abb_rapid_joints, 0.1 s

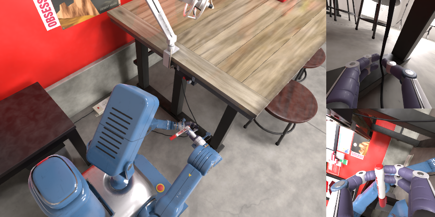R joints 131 -4 102 101 -94 6, 542 27 416, 9 99 10, 38 6 -92, 11, tips 0 -16 129, 12 12 129, -12 13 130. L joints 76 1 37 122 -55 -45, 764 70 87, 70 -69 -19, -66 -72 21, 4, tips 0 10 146, 12 -10 147, -12 -12 146. Torso joints 15. Camera -26 -311 1491, 43 40 -81, 71 -70 3
T_ROB_R: MoveAbsJ [130.8,-4.0,102.0,101.4,-93.6,5.8], vmax, fine, tool0;
T_ROB_R: g_MoveTo 11.1;
T_ROB_R: Set_thumb [0.0,-15.7,128.9];
T_ROB_R: Set_index [11.5,12.3,129.3];
T_ROB_R: Set_middle [-11.5,12.6,129.5];
T_ROB_L: MoveAbsJ [76.2,0.6,37.4,121.7,-55.4,-45.5], vmax, fine, tool0;
T_ROB_L: g_MoveTo 4.1;
T_ROB_L: Set_thumb [0.0,10.1,145.8];
T_ROB_L: Set_index [11.5,-9.8,147.1];
T_ROB_L: Set_middle [-11.5,-12.5,146.3];
Set_torso [15.4];

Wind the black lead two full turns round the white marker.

T_ROB_R: g_MoveTo 0.0;
T_ROB_R: Set_thumb [0.0,4.0,115.0];
T_ROB_R: Set_index [11.5,-3.9,120.1];
T_ROB_R: Set_middle [-11.5,-3.5,120.4];
T_ROB_L: g_MoveTo 0.0;
T_ROB_L: Set_thumb [0.0,4.6,145.3];
T_ROB_L: Set_index [11.5,-3.3,146.6];
T_ROB_L: Set_middle [-11.5,-8.5,146.8];
